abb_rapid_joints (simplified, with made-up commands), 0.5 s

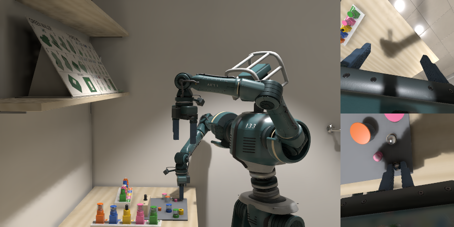R joints 80 113 -124 130 -119 57 53, 171 -436 886, -1 -1 -100, -46 -89 2, 16. L joints 131 23 -112 76 127 -97 47, 488 130 1289, 0 0 -100, 0 100 0, 110. Torso joints 488. Base. Camera 1217 1366 1485, -48 -88 -7, -88 48 0
T_ROB_R: MoveAbsJ [80.0,112.7,-123.6,130.5,-118.5,56.9,52.8], v10, fine, tool0;
T_ROB_R: g_MoveTo 16.0;
T_ROB_L: MoveAbsJ [131.3,23.4,-111.8,75.5,126.9,-96.7,46.9], v10, fine, tool0;
T_ROB_L: g_MoveTo 110.0;
Set_torso [487.5];
Set_base [0.0,0.0,0.0];

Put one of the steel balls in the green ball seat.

T_ROB_R: MoveAbsJ [81.9,113.9,-118.6,131.3,-113.7,62.3,50.0], v40, fine, tool0;
T_ROB_R: g_MoveTo 11.7;
T_ROB_L: MoveAbsJ [131.4,23.4,-111.8,75.3,126.9,-96.9,46.8], v10, fine, tool0;
Set_torso [486.3];
Set_base [-0.1,0.1,0.0];
